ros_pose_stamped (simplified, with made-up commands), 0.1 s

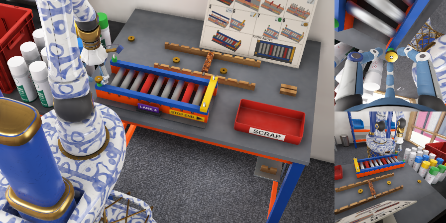R 331 95 103, -1 -1 -100, -100 -5 1, 39, tips 0 -28 146, 24 13 146, -24 13 147. Base. Camera -529 -518 1077, 61 25 -75, 36 -93 -1
pose: {position: {x: 0.3305, y: 0.0945, z: 0.1029}, orientation: {x: 0.726, y: -0.688, z: 0.001, w: 0.005}}
gripper: {position: 0.0388}
thumb: {thumb_x: 0.0000, thumb_y: -0.0277, thumb_z: 0.1461}
index: {index_x: 0.0237, index_y: 0.0134, index_z: 0.1461}
middle: {middle_x: -0.0238, middle_y: 0.0133, middle_z: 0.1465}
base: {forward: 0.0000, left: 0.0000, turn_left: 0.000}

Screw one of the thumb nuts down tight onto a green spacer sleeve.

pose: {position: {x: 0.3302, y: 0.0937, z: 0.1017}, orientation: {x: 0.769, y: -0.639, z: -0.002, w: 0.007}}
gripper: {position: 0.0387}
index: {index_x: 0.0238, index_y: 0.0135, index_z: 0.1461}
middle: {middle_x: -0.0241, middle_y: 0.0135, middle_z: 0.1467}
